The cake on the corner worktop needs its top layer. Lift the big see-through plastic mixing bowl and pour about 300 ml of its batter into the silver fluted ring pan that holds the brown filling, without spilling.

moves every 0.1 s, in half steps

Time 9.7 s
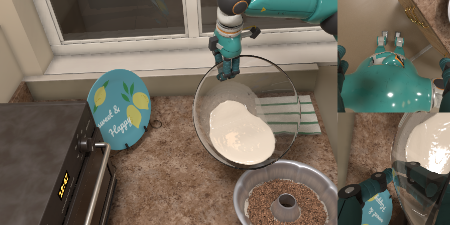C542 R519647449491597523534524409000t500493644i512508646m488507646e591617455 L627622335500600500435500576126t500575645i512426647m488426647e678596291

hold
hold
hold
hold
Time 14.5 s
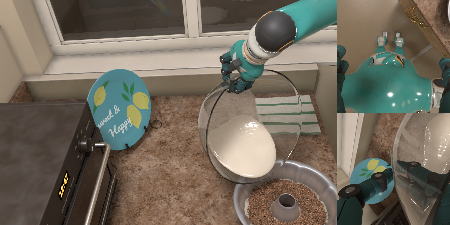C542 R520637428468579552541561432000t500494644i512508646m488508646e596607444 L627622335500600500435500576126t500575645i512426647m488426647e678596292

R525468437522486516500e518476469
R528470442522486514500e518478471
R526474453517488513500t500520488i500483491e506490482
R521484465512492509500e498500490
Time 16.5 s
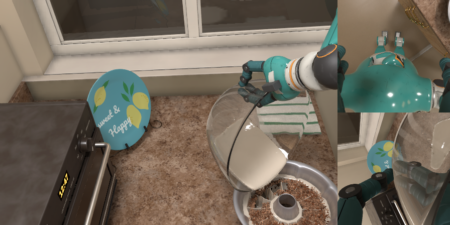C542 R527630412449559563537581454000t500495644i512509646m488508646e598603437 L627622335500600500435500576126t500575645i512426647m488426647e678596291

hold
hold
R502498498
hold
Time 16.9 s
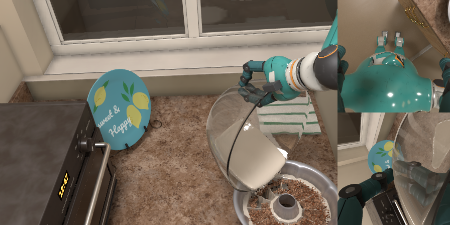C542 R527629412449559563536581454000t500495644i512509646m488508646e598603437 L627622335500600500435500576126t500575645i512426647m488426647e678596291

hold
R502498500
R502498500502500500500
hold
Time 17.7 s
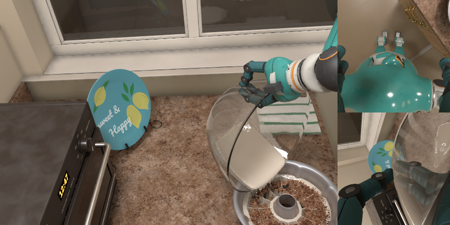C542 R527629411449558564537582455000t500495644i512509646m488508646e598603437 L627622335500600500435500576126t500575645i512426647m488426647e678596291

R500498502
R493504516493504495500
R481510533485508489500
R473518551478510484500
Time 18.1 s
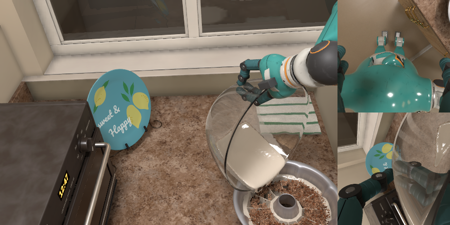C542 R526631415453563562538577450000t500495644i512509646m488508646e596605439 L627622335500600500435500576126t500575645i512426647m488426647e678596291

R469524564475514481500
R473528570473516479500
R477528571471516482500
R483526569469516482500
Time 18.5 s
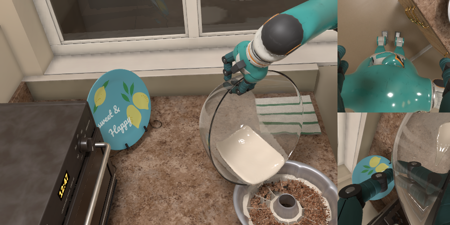C542 R521637428468578553541562433000t500494644i512509646m488508646e591612447 L627622335500600500435500576126t500575645i512426647m488426647e678596291

R489526568469516482500e491526533
R495524567469516482500e500518529
R500524564468516485500e504514528
R505524560468516487500e507514529
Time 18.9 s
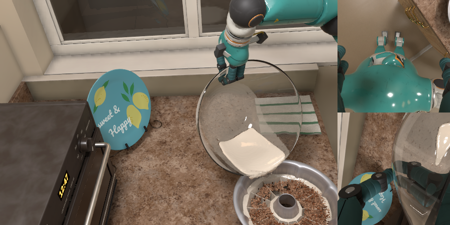C542 R519644444485593533537536415000t500494644i512509646m488508646e590617455 L627622335500600500435500576126t500575645i512426647m488426647e678596291

R511526557468516487500e507516531
R513524550468516487500e509516529
R516522542471514490500e510514526
R518520533475512491500e513508522
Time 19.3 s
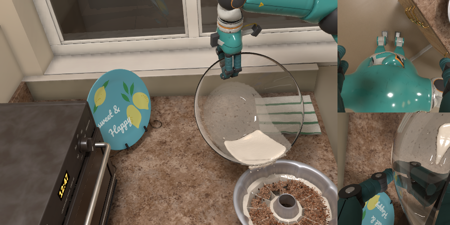C542 R521650454495599515530516406000t500494644i512508646m488508646e592620461 L627622335500600500435500576126t500575645i512426647m488426647e678596291

R516518527478510493500e514502517
R513512520482508494500e513500511
R511510512487506495500e510500508
Re505502503
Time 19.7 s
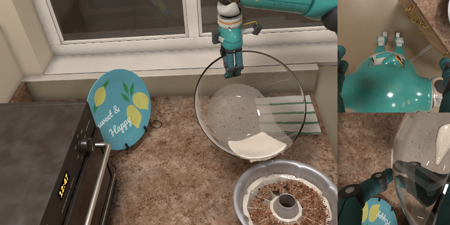C542 R525654459500600501523501403000t500494644i512508646m488508646e595620464 L627622335500600500435500576126t500575645i512426647m488426647e678596291

hold
R502498500
R502498500496500499500
hold
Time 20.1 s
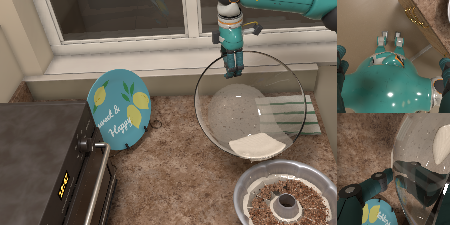C542 R525654459500600500523500403000t500494644i512508646m488508646e595620464 L627622335500600500435500576126t500575645i512426647m488426647e678596291

R500498500
hold
hold
hold
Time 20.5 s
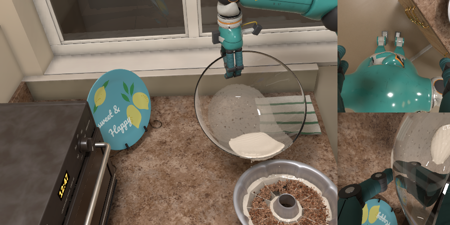C542 R525654459500600500523500403000t500494644i512508646m488508646e595620464 L627622335500600500435500576126t500575645i512426647m488426647e678596291

hold
hold
hold
hold
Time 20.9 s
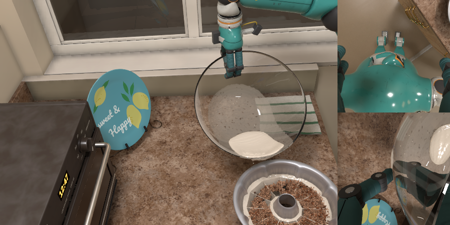C542 R525654459500600500523500403000t500494644i512508646m488508646e595620464 L627622335500600500435500576126t500575645i512426647m488426647e678596291

hold
hold
hold
hold
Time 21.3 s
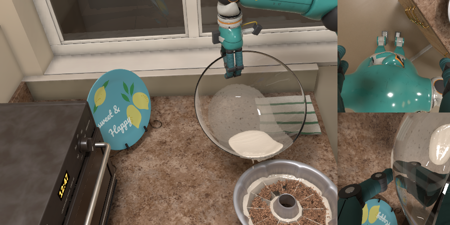C542 R525654459500600500523500403000t500494644i512508646m488508646e595620464 L627622335500600500435500576126t500575645i512426647m488426647e678596291

hold
hold
hold
hold
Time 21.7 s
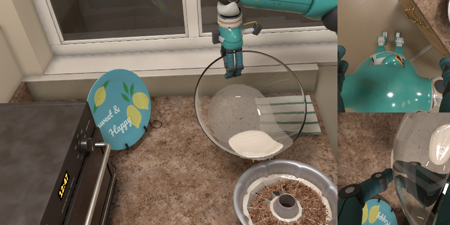C542 R525654459500600500523500403000t500494644i512508646m488508646e595620464 L627622335500600500435500576126t500575645i512426647m488426647e678596291

hold
hold
hold
hold
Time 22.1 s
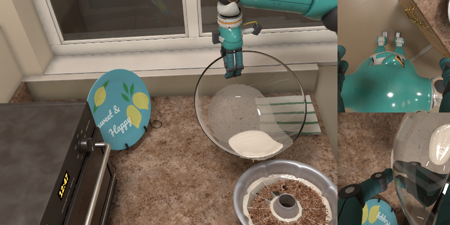C542 R525654459500600500523500403000t500494644i512508646m488508646e595620464 L627622335500600500435500576126t500575645i512426647m488426647e678596291

hold
hold
hold
hold
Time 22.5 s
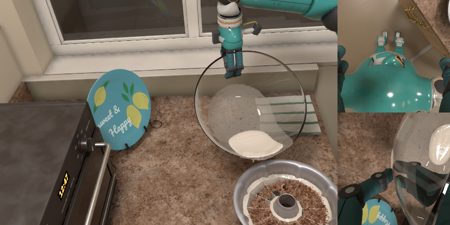C542 R525654459500600500523500403000t500494644i512508646m488508646e595620464 L627622335500600500435500576126t500575645i512426647m488426647e678596291

hold
hold
hold
hold
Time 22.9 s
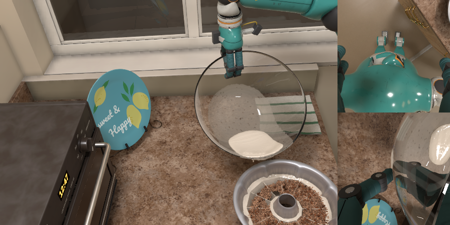C542 R525654459500600500523500403000t500494644i512508646m488508646e595620464 L627622335500600500435500576126t500575645i512426647m488426647e678596291

hold
hold
hold
hold
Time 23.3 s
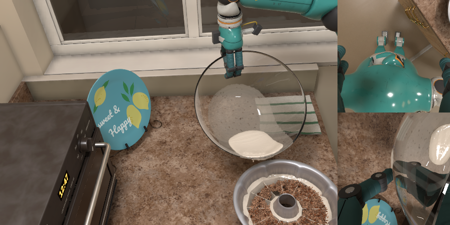C542 R525654459500600500523500403000t500494644i512508646m488508646e595620464 L627622335500600500435500576126t500575645i512426647m488426647e678596291

hold
hold
hold
hold
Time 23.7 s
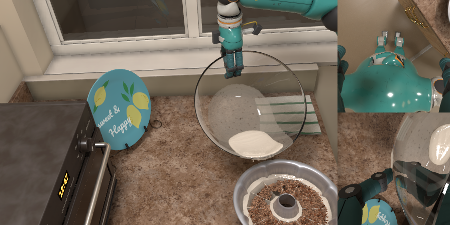C542 R525654459500600500523500403000t500494644i512508646m488508646e595620464 L627622335500600500435500576126t500575645i512426647m488426647e678596291

hold
hold
hold
hold
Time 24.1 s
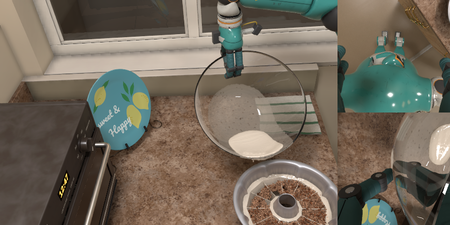C542 R525654459500600500523500403000t500494644i512508646m488508646e595620464 L627622335500600500435500576126t500575645i512426647m488426647e678596291

hold
hold
hold
hold
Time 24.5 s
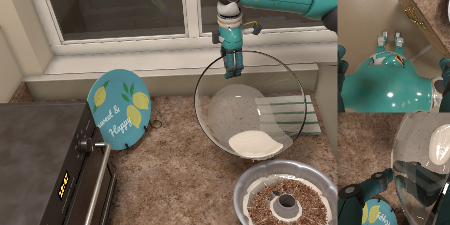C542 R525654459500600500523500403000t500494644i512508646m488508646e595620464 L627622335500600500435500576126t500575645i512426647m488426647e678596291

hold
hold
hold
hold
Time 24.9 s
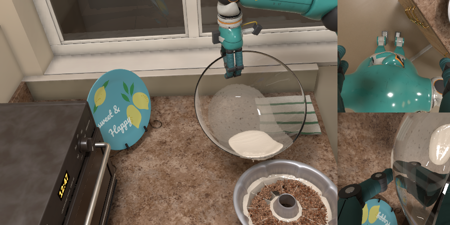C542 R525654459500600500523500403000t500494644i512508646m488508646e595620464 L627622335500600500435500576126t500575645i512426647m488426647e678596291

hold
hold
Rt500519489i500483491m500483491
hold
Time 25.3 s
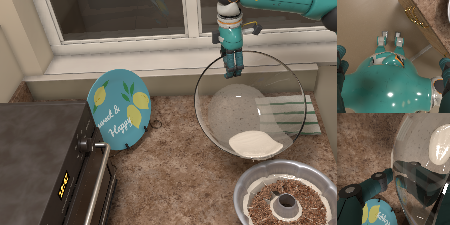C542 R525654459500600500523500403000t500494644i512508646m488508646e595620464 L627622335500600500435500576126t500575645i512426647m488426647e678596291

hold
R501502506494506499500
R499508513489510498500
R498512517487514497500
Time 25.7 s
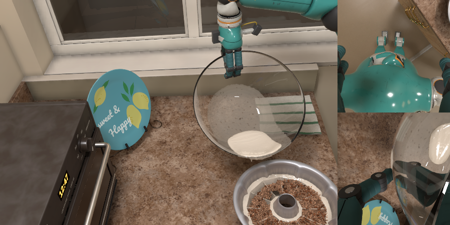C542 R525655460501600497519497402000t500494644i512508645m488508645e595621465 L627622335500600500435500576126t500575645i512426647m488426647e678596291

R498514519485518497500
R498520519481522498500
R499524521479524499500
R499530521479526499500
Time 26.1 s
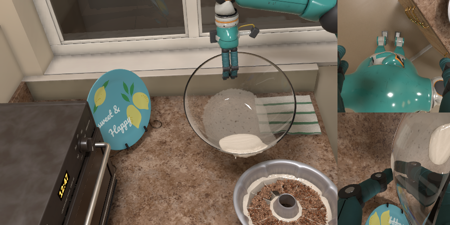C542 R524660464500599486503486401000t500494644i512508645m488508645e596624468 L627622335500600500435500576126t500575645i512426647m488426647e678596291

R498534519477528499500
R500540516476528501500
R500544516476528503500
R499550515476528503500
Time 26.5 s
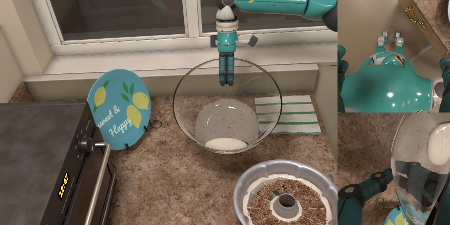C542 R524669468495596471483471406000t500494644i512508645m488508645e600625472 L627622335500600500435500576126t500575645i512426647m488426647e678596291

R498556511474528504500
R497562507475528508500
R499568504475526508500
R498570502477522509500
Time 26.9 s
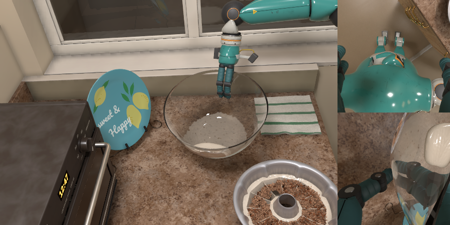C542 R523684469483589458465455418000t500493644i512508645m488507645e606626476 L627622335500600500435500576126t500575645i512426647m488426647e678596291

R496570501481518508500
R498562500485514507500e512520518
R498554500487510507500e509518514
R500542500491506504500e502514510
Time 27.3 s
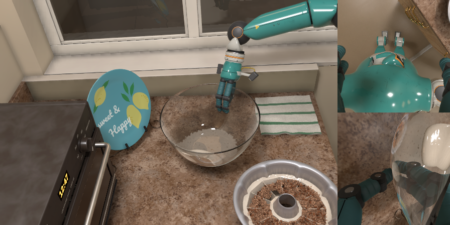C542 R522698469474584452459445427000t500493644i512508645m488507645e608630480 L627622335500600500435500576126t500575645i512426647m488426647e678596291

R500534500496504501500e499510504
R500524498e498508502
R500514498e500506502
R500506500497500503500e503504503
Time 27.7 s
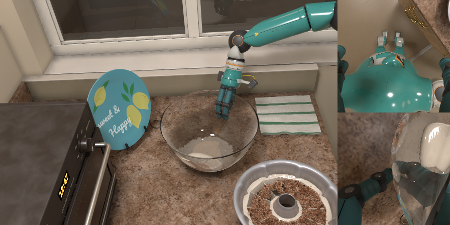C542 R522704469473583452458444428000t500493644i512508645m488507645e607632480 L627622335500600500435500576126t500575645i512426647m488426647e678596291

Re502502502
hold
hold
hold
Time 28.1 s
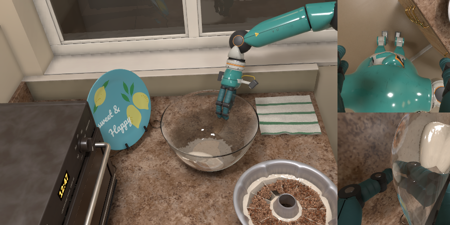C542 R522704469472583451458444429000t500494644i512508645m488507645e607632480 L627622335500600500435500576126t500575645i512426647m488426647e678596291

hold
hold
hold
R500502498502500500500t500515493i500489495m500488495
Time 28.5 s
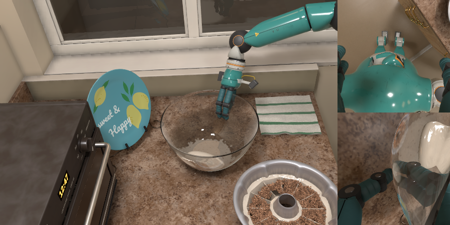C542 R522704469472583451458444429000t500494644i512508645m488507645e607632480 L627622335500600500435500576126t500575645i512426647m488426647e678596291

Rt500504498i500497499m500496499
R502500500t500499500i500501500m500501500
R502498502t500498500i500502500m500502500
R503494503500500500500t500497500i500503500m500503500
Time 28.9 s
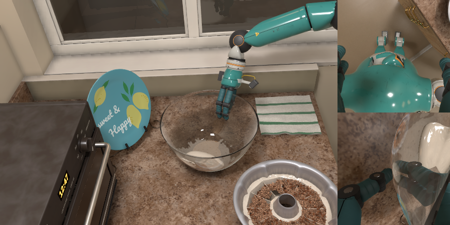C542 R522703469472583452458444428001t500491645i512510646m488509646e607631480 L627622335500600500435500576126t500575645i512426647m488426647e678596291

R503488505502500500500t500495500i500504500m500504500
R504482507504500499500t500484500i500515500m500515500
R504474509505500497500t500477500i500522500m500522500
R507460513509500496500t500475501i500524501m500524501
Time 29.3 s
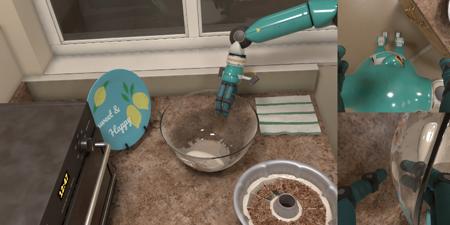C542 R523701470473585454458447427019t500482645i512518646m488517646e608629479 L627622335500600500435500576126t500575645i512426647m488426647e678596291

R507448515511500493500i500516500
R509434514511500493500i500508500m500509500e508482492
R509424514511500493500
R510416518513498493500
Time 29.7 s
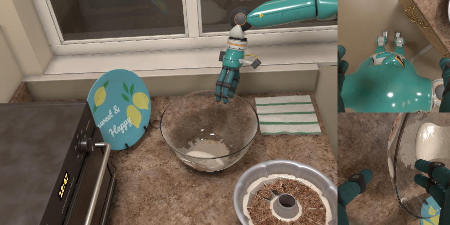C542 R525686474477590462455455423059t500461646i512537646m488537647e610625477 L627622335500600500435500576126t500575645i512426647m488426647e678596291

R512412516513498493500
R511414504511500493500
R510422491511500493500
R511438485509500494500
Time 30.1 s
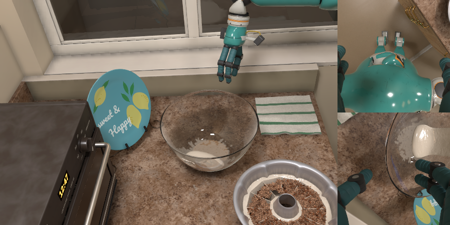C542 R527667476482594470453465419060t500461646i512537646m488538646e610619473 L627622335500600500435500576126t500575645i512426647m488426647e678596292

R509456488505500497500
R505478493e502498500
hold
hold
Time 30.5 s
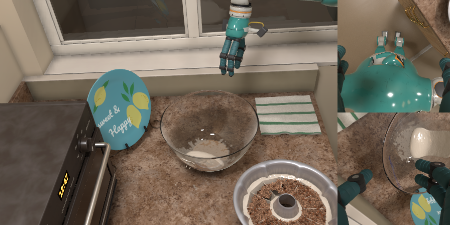C542 R529661474484595472453468418060t500461646i512538646m488538646e610617471 L627622335500600500435500576126t500575645i512426647m488426647e678596291

hold
hold
hold
hold
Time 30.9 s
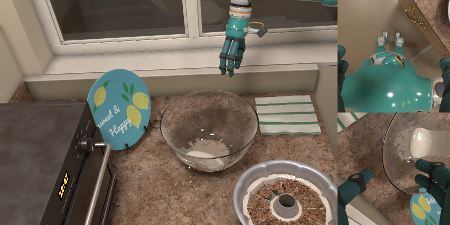C542 R529661474484595472453468418060t500461646i512538646m488538646e610617471 L627622335500600500435500576126t500575645i512426647m488426647e678596291

hold
hold
hold
hold
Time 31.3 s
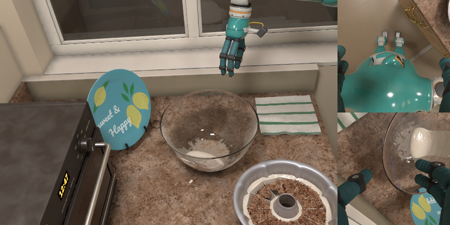C542 R529661474484595472453468418060t500461646i512538646m488538646e610617471 L627622335500600500435500576126t500575645i512426647m488426647e678596291

hold
hold
hold
hold
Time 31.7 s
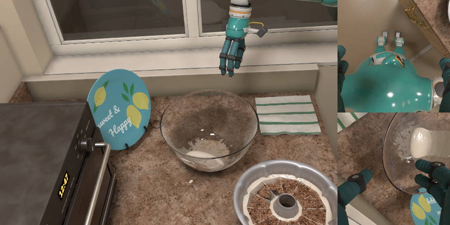C542 R529661474484595472453468418060t500461646i512538646m488538646e610617471 L627622335500600500435500576126t500575645i512426647m488426647e678596291

hold
hold
hold
hold
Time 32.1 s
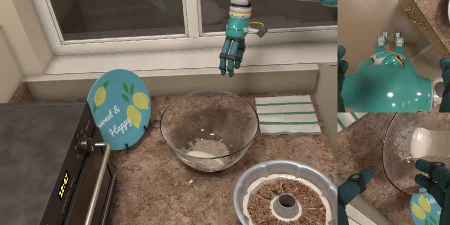C542 R529661474484595472453468418060t500461646i512538646m488538646e610617471 L627622335500600500435500576126t500575645i512426647m488426647e678596291

hold
hold
hold
hold
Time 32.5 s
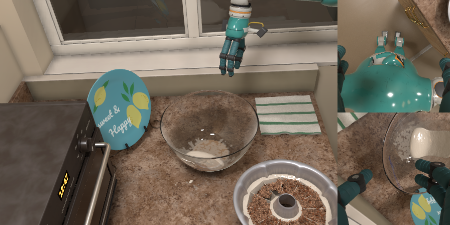C542 R529661474484595472453468418060t500461646i512538646m488538646e610617471 L627622335500600500435500576126t500575645i512426647m488426647e678596291

hold
hold
hold
hold
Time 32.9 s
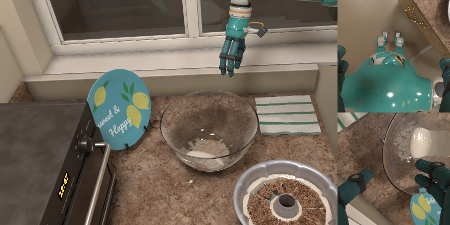C542 R529661474484595472453468418060t500461646i512538646m488538646e610617471 L627622335500600500435500576126t500575645i512426647m488426647e678596291

hold
hold
hold
hold
